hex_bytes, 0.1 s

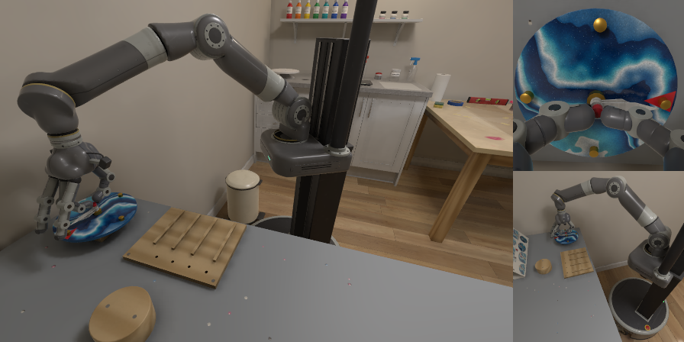R -434 403 506, 1 100 -1, -30 -1 -95, 5, tips 0 -16 158, 30 111 168, 0 12 160, -30 111 167. Base. Camera 486, 1 50 86, 100 -1 0

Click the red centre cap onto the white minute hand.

8078047E1800800800FFF800800800800800800800800800800800800800800800
